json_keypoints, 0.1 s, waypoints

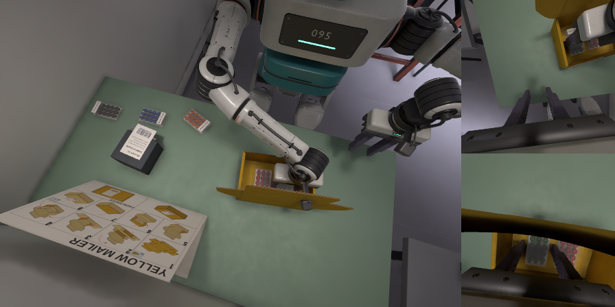R 478 51 759, 0 0 -100, 14 -99 0, 69. L 339 220 892, 0 0 -100, 0 -100 0, 42. Base. Camera 676 -82 1501, -33 -10 -94, -29 96 0
{"right": {"points": [478.1, 51.0, 879.2, 471.1, 95.5, 759.4, 484.0, 7.0, 759.1]}, "left": {"points": [338.9, 219.5, 1012.4, 339.1, 188.4, 892.4, 339.1, 250.7, 892.4]}, "base": [0.0, 0.0, 0.000]}

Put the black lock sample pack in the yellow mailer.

{"right": {"points": [477.5, 45.0, 932.6, 470.7, 89.7, 812.8, 483.6, 1.3, 812.4]}, "left": {"points": [338.7, 219.5, 1012.4, 339.1, 188.4, 892.4, 339.2, 250.7, 892.4]}}
